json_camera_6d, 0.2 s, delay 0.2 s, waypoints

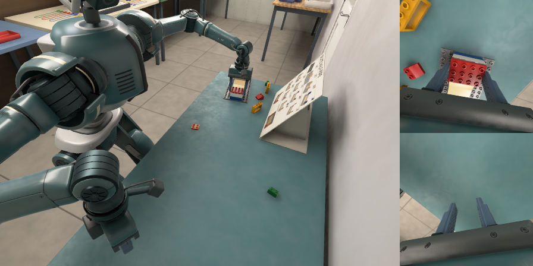R -163 220 468, -5 75 66, 61 54 -57, 39. L 192 -222 1142, -4 75 66, -97 -20 17, 63. Base. Camera 632, 5 -75 -66
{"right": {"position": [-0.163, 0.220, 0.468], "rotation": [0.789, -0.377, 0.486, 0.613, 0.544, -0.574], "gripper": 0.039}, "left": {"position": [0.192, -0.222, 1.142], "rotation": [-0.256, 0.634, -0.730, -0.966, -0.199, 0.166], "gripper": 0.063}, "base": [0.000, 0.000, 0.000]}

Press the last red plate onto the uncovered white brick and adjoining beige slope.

{"right": {"position": [-0.161, 0.218, 0.469], "rotation": [0.789, -0.376, 0.486, 0.613, 0.549, -0.569], "gripper": 0.039}, "left": {"position": [0.192, -0.218, 1.146], "rotation": [-0.263, 0.628, -0.732, -0.963, -0.212, 0.163], "gripper": 0.053}, "base": [0.000, 0.000, 0.000]}
